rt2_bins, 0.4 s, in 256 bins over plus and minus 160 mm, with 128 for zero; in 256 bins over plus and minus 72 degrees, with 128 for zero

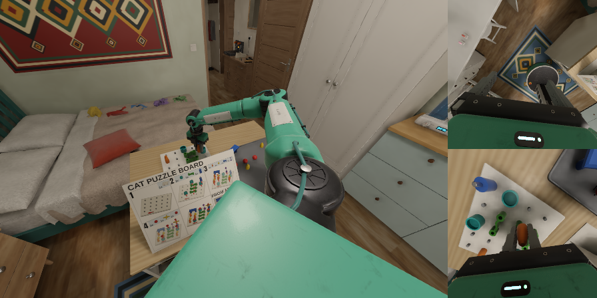R 584 -508 96, 1 1 -100, -98 -20 -1, 22. L 519 460 447, 0 0 -100, 0 -100 0, 110. Base. Head -55 43. Camera 102 -68 695, 42 -60 -68, -82 -57 0

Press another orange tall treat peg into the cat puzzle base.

0 167 198 113 128 128 133 255 128 128 128 128 128 128 0 128 128 128 128 128
